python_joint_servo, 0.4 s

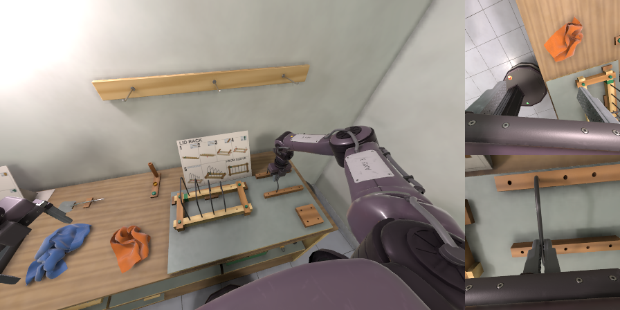R joints 79 48 -121 55 -52 15 113, 519 -465 111, 0 0 -100, -16 -99 0, 5. L joints 155 62 -146 120 -81 24 -166, 398 325 429, 0 0 -100, 84 -54 0, 110. Torso joints 868. Base. Camera 131 -33 822, 65 -28 -70, -39 -92 0
right.servo_j([1.373, 0.843, -2.113, 0.954, -0.909, 0.265, 1.974])
right.gripper.move(0.005)
left.servo_j([2.703, 1.075, -2.555, 2.101, -1.410, 0.427, -2.901])
left.gripper.move(0.110)
torso.move(0.868)
base.move(0.000, 0.000, 0.000)

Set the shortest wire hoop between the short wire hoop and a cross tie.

right.servo_j([1.481, 0.907, -2.122, 1.066, -0.983, 0.237, 1.982])
right.gripper.move(0.000)
left.servo_j([2.704, 1.076, -2.556, 2.102, -1.411, 0.427, -2.901])
